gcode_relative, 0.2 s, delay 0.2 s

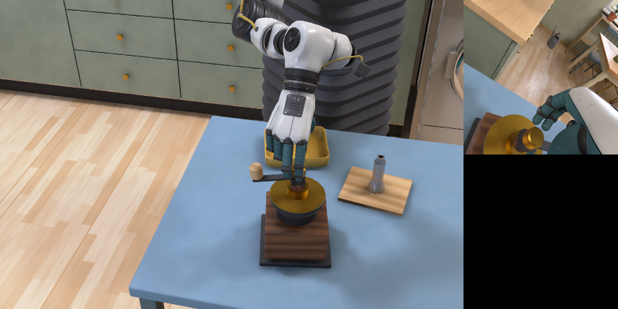R 505 -536 199, 1 0 -100, 63 -78 1, 36, tips 15 21 124, 24 72 126, 6 73 125, -10 41 65, -22 39 59. Base. Camera 1186 -1091 902, -68 41 -61, 54 84 -3

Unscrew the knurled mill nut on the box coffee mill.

G91 G1 X0.4 Y0.0 Z0.1 A0.1 B-0.2 C-21.5 S33.7
M100 (thumb) 0.6 1.2 0.0
M100 (index) -1.0 -3.0 -1.0
M100 (middle) 0.0 -1.9 0.0
